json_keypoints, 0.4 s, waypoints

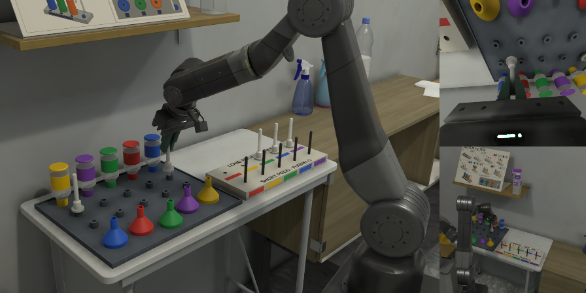R 655 -12 133, 41 -8 -91, 19 98 0, 9. Base. Camera -124 902 641, 51 -76 -39, -82 -57 2
{"arm": {"points": [605.8, -2.9, 241.7, 652.8, -26.3, 132.8, 658.1, 1.9, 132.8]}, "base": [0.0, 0.0, 0.000]}

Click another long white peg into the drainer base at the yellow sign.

{"arm": {"points": [544.2, -137.8, 245.5, 591.7, -157.3, 136.5, 595.6, -137.7, 136.5]}, "base": [0.2, 0.0, 0.000]}
